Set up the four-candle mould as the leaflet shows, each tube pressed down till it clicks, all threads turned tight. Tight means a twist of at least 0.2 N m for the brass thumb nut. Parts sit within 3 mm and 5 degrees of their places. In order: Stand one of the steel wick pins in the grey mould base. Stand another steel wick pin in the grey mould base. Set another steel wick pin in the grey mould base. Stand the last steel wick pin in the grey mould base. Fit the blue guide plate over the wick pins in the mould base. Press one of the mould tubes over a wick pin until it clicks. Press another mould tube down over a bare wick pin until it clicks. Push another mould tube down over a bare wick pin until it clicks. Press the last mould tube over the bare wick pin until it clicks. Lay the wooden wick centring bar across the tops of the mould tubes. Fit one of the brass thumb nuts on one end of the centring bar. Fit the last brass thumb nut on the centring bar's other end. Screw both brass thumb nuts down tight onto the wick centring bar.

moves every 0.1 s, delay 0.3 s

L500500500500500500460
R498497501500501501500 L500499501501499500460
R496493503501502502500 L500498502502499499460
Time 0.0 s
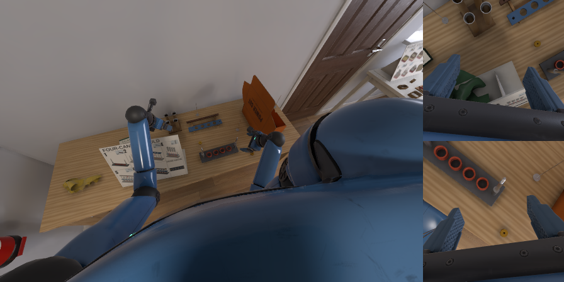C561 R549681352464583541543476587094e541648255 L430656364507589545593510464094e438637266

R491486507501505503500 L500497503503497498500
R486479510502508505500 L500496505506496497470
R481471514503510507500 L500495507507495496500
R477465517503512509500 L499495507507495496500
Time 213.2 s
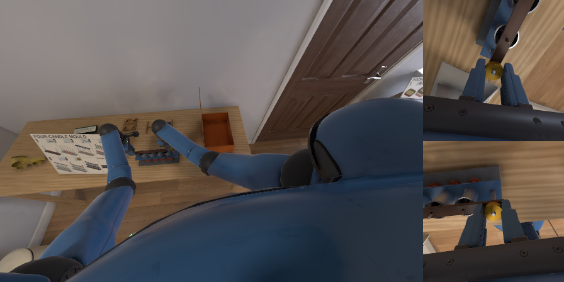C561 R437694347500600500598500518025e500628299 L377695340501600500534499406026e417629272

R500500500501552500500 L500500501501543500500
R500500500500553500500 L500500501501543500500
R500500500500553500500 L500500501501543500500
R500500500501553500500 L500500501501543500500
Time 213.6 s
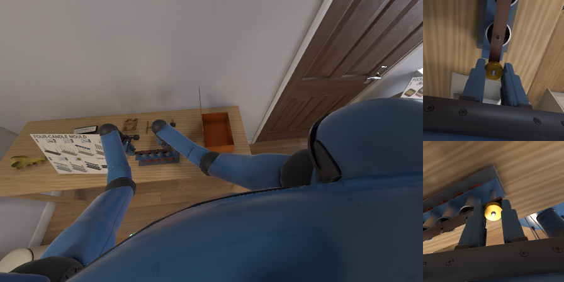C561 R437694347500600500597500475025e500629298 L377695340501600500499500400026e417629272

R500500500501553500500 L500500501501543500500
R500500500500553500500 L500500501501543500500
R500500500500553500500 L500500501501543500500
R500500500500553500500 L500500501501543500500
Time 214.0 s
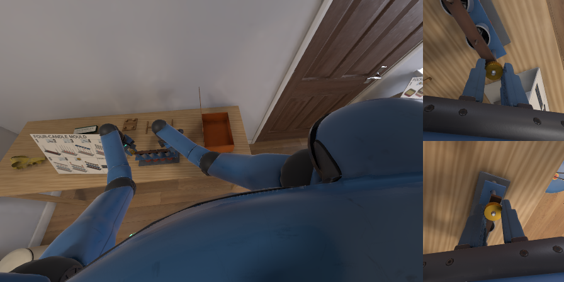C561 R437695347500600500548500412025e500629298 L377695340501600500438500421026e417629272

R500500500501553500500 L500500501500543500500
R500500500501553500500 L500500501500543500500
R500500500501553500500 L500500501501543500500
R500500500501553500500 L500500501501542500500
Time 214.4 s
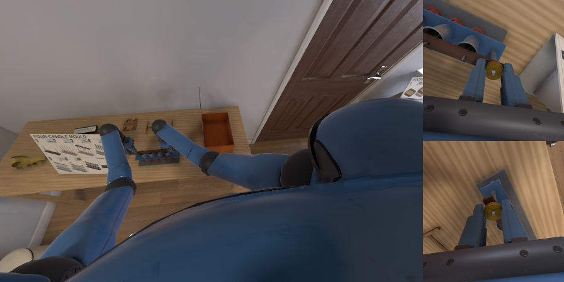C561 R437695347500600500469500405025e500628299 L377695340500600500403500475026e417629272

R500500500501553500500 L500500501500542500500
R500500500500553500500 L500500501500543500500
R500500500500553500500 L500500501501543500500
R500500500500553500500 L500500501501543500500
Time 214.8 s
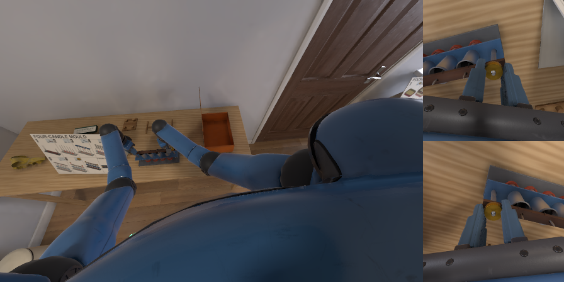C561 R437695347500600500410500457025e500629299 L377695340500600500408500539026e417629272

R500500500500553500500 L500501501500543500500
R500500500501553500500 L500501501500543500500
R500500500501553500500 L499501501500543500500
R500500500500553500500 L499501501500543500500
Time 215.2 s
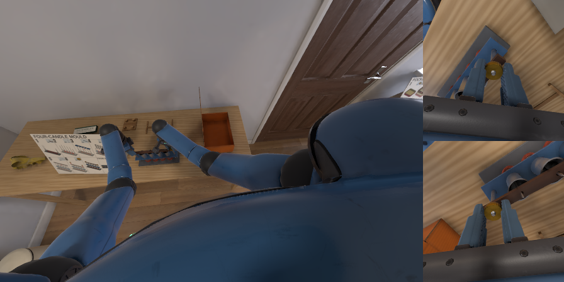C561 R437695347500600500407500536025e500629299 L377695340500600500451500587026e417629271

R500500500500553500500 L499501501501543500500
R500500500500553500500 L499501501501543500500
R500500500500553500500 L499501501500543500500
R500500500500550500500 L500501501500540500500
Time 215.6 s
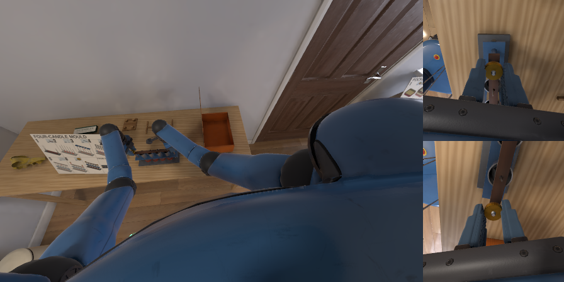C561 R437695347500600500461500592025e500629299 L377695340500600500514500599026e417629272

R500500500500531500500 L500501501500524500500
L500501501500508500500
hold
R499500500500500500500
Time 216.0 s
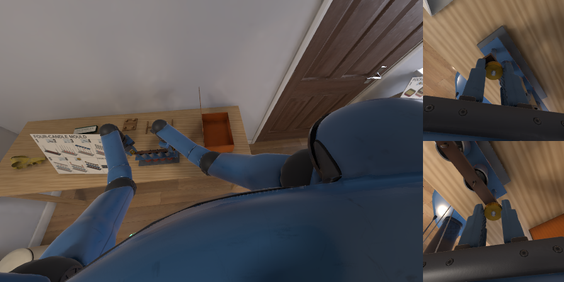C561 R437695347500600500534500594025e500629299 L377695340500600500568500574026e417629272

hold
L500500500500500500500
hold
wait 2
R500500500500500500512 L500500501500500500512
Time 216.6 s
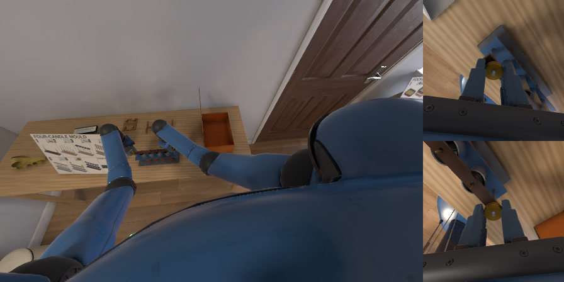C561 R437695347500600500538500593025e500629299 L377695340500600500570500571026e417629272

hold
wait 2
R500500500500499500500 L500500500500498500500
R500500500500482500500 L500500500500485500500
R500500500500460500500 L500500500500468500500
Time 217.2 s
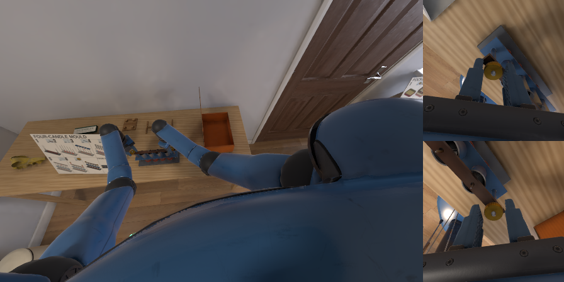C561 R437695347500600500538500593037e500629299 L377695340500600500570500571037e417629272

R500499500500450500500 L500500500500459500500
R500499500500448500500 L500500500500458500500
R500500500500447500500 L500499500500458500500
R501500500500447500500 L500499500500457500500
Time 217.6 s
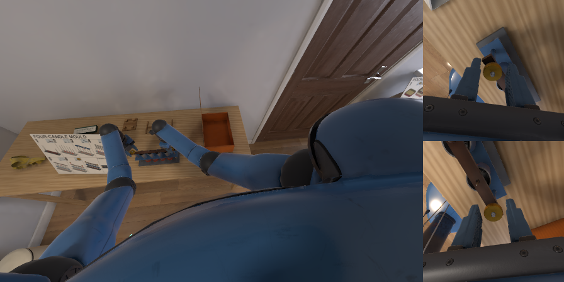C561 R437695347500600500509500600037e500629298 L377695340500600500551500586038e417629272

R501500500499447500500 L500500499500457500500
R500500500499447500500 L500500499500457501500
R500499500500447500500 L500500500500457500500
R500499499500447500500 L501500500500458500500
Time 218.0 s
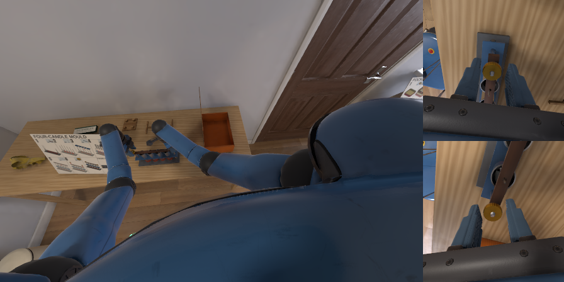C561 R437695347500600500434500575037e500629298 L377695340501600500488500599038e417629272

R500500499500447500500 L500499500499458500500
R500500500500447500500 L500499500500457500500
R500500500499447500500 L500499500500457500500
R500500500499447500500 L501500499500458500500
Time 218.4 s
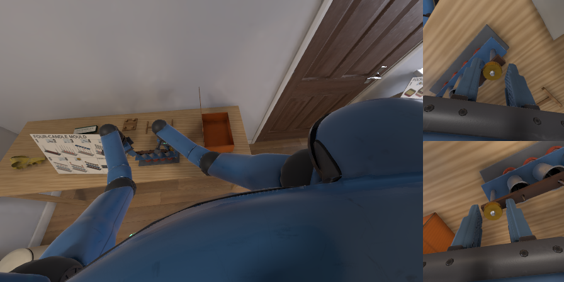C561 R437695347500600500400500504037e500629298 L377695340500600500430500571038e417629271

R501499500500447500500 L500500500500458500500
R501499500500447500500 L500500500500457500500
R500500499500447500500 L500499500500457500500
R500500500500447500500 L500499500500457500500
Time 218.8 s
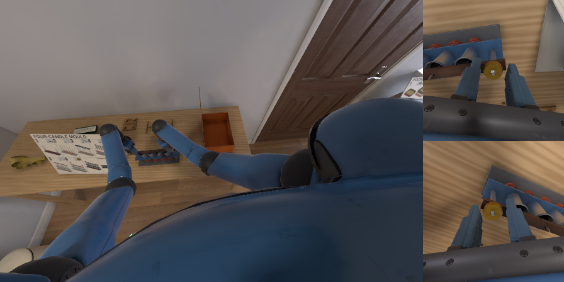C561 R437695347500600500422500438037e500629299 L377695340500600500402500522038e417629271

R500500500500447500500 L500500500500458500500
R500499500500447500500 L500500500500458500500
R500500499500447500500 L501500500500457500500
R500500499500447500500 L501499500500457500500
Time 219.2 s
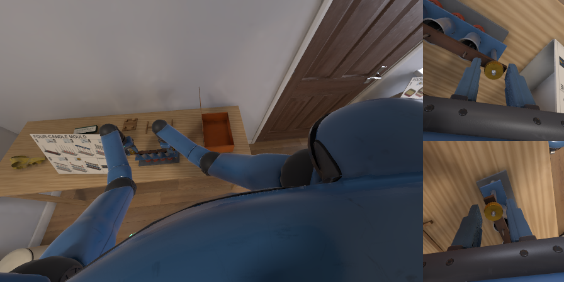C561 R437695347500600500502500400037e500629298 L377695340500600500413500450038e417629271

R500500500500447500500 L500499499500457500500
R500499500500447500500 L500500499500457500500
R500499500500447500500 L500500500500458500500
R500500500500449500500 L500500500500459500500
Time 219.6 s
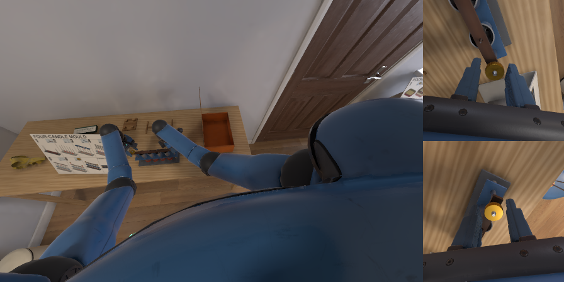C561 R437695347500600500574500432037e500629298 L377695340500600500461500408038e417629271

R501500500500466500500 L500499500500472500500
R501499500500486500500 L500500500500489500500
hold
R500500500500500500463 L500499500500500500462
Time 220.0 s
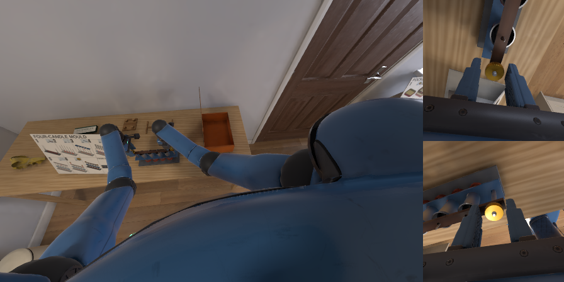C561 R437695347500600500600500506037e500629298 L377695340500600500525500403038e417629272

hold
hold
hold
L500500501
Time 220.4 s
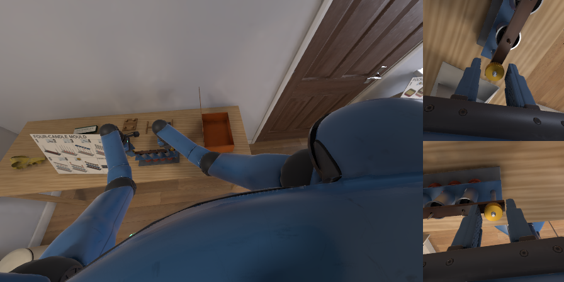C561 R437695347500600500598500518037e500629298 L377695340500600500534500406038e417629272

hold
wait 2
R500500499500523500500 L500500501501519500500
R500500499500546500500 L500500501501537500500
R500500499500552500500 L500500501501543500500
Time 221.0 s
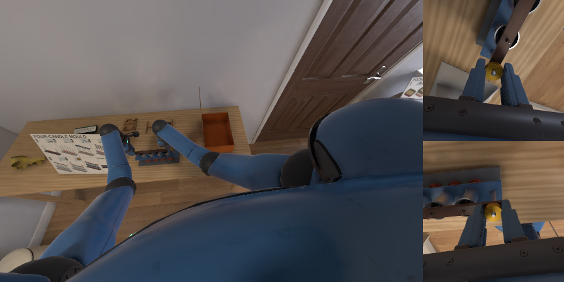C561 R437695347500600500598500518026e500629298 L377695340500600499534499406026e417629272

R500500499500553500500 L500500501501543500500
R499500499500553500500 L500500501501543500500
R499500500500553500500 L500500501501544500500
R499500500500553500500 L500500501501544500500
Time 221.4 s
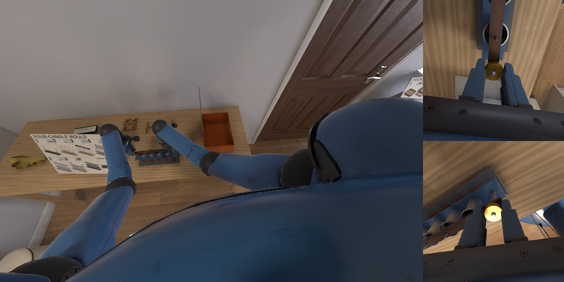C561 R437695347500600500594500465026e500629298 L377695340500600499491499400026e417629272

R499500500500553500500 L500500501501543499500
R499500500500553500500 L500500501500543499500
R499500500501553500500 L500500501500543500500
R499500500501553500500 L500500501501543500500
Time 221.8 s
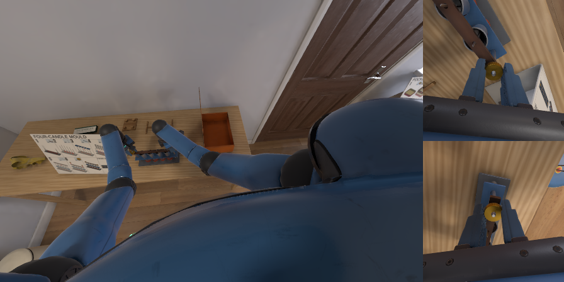C561 R437695347500600500539500408026e500629299 L377695340500600500432500427026e417629272

R499500500500553500500 L500500501501543500500
R499500500500553501500 L500500501500542500500
R499500500501553501500 L500500501500542500500
R499500500501553500500 L500500501500543500500
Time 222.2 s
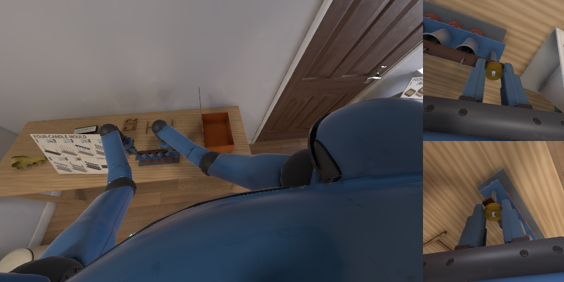C561 R437695347501600500460500408025e500629298 L377695340500600500401500484026e417629272

R499500500500553500500 L500500501501543500500
R500500500500553500500 L500500501501543499500
R500500500500553500500 L500500501500543500500
R500500500501553500500 L500500501500543500500
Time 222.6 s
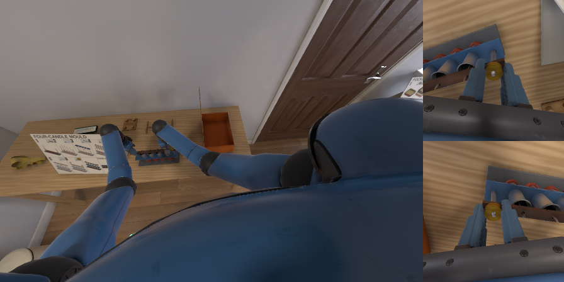C561 R437695347500600500406500466025e500629298 L377695340500600500412500547026e417629272

R500500500501553500500 L500500501500542500500
R500500500500553500500 L500500501500542500500
R500500500500553500500 L500500501500543500500
R500500500500553500500 L500500501500543500500
